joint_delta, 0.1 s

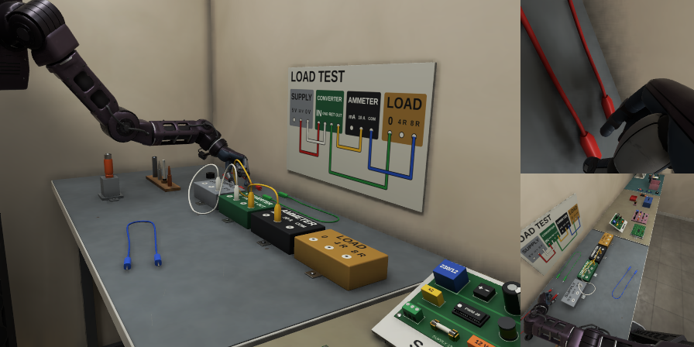R joints 31 12 32 55 -51 -63 18, 453 -514 23, -45 -36 -82, 63 -78 -1, 14, tips 13 21 104, 13 58 105, 6 36 62, -8 34 56, -18 33 50. Torso joints 791. Base. Camera -749 -1009 337, 92 33 -21, 34 -94 0

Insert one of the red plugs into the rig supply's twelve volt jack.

R504507497464496519521501t500500500i500500500m500500499r500500500l500500500 B500500500
